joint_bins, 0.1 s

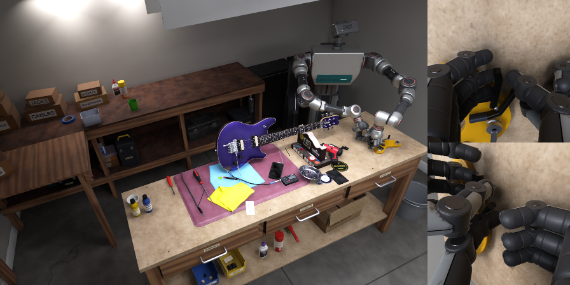R joints 69 0 -107 89 24 -52 -115, 584 208 23, 52 47 -71, -41 -59 -69, 0, tips 0 -5 147, 23 11 109, 0 11 108, -23 11 109. L joints 84 29 -102 61 -84 78 -118, 638 209 29, -9 -2 -100, -86 -50 8, 11, tips 0 18 145, 23 -16 147, 0 -11 145, -23 -13 146. Torso joints 774. Base. Camera 2368 -486 1331, -78 -18 -60, -17 98 -7

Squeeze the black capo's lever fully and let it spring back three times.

128 128 128 130 127 126 129 58 128 128 128 128 128 128 128 128 128 128 128 128 128 127 128 126 128 129 132 0 128 128 128 128 128 128 128 128 128 128 127 129 128 128 128 128
